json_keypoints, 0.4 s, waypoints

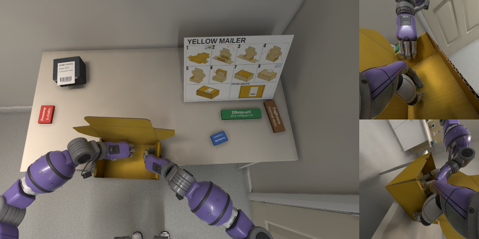R 506 -110 844, 57 -5 -82, 9 100 0, 18, tips 15 33 122, 20 67 124, 4 65 123, -13 67 121. L 513 31 816, 7 1 -100, -17 99 0, 12, tips 13 -34 123, 21 -58 123, 4 -63 125, -12 -66 122. Base. Camera 369 -189 1721, 32 -1 -95, 0 -100 1
{"right": {"points": [436.9, -103.6, 941.9, 504.1, -128.9, 843.9, 507.5, -91.2, 843.7], "thumb": [15.0, 33.3, 121.8], "index": [20.5, 67.0, 124.1], "middle": [3.7, 65.3, 123.4], "ring": [-12.9, 66.7, 121.3]}, "left": {"points": [505.2, 29.4, 935.9, 510.5, 46.9, 816.2, 515.8, 15.4, 816.1], "thumb": [13.3, -33.9, 122.6], "index": [20.6, -58.4, 123.3], "middle": [3.9, -63.4, 124.6], "ring": [-12.3, -65.5, 121.7]}, "base": [0.0, 0.0, 0.000]}

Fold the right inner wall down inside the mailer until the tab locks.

{"right": {"points": [439.6, -109.5, 934.4, 506.7, -127.6, 835.9, 508.8, -104.5, 835.8], "thumb": [18.0, 56.5, 112.8], "index": [20.6, 49.2, 119.2], "middle": [4.8, 57.4, 121.4], "ring": [-12.8, 62.7, 121.3]}, "left": {"points": [503.6, 29.8, 921.8, 506.6, 51.8, 802.2, 513.1, 12.7, 801.8], "thumb": [15.1, -29.5, 124.1], "index": [21.1, -64.7, 125.4], "middle": [3.8, -64.4, 124.4], "ring": [-12.5, -64.9, 121.7]}, "base": [0.2, 0.0, 0.000]}
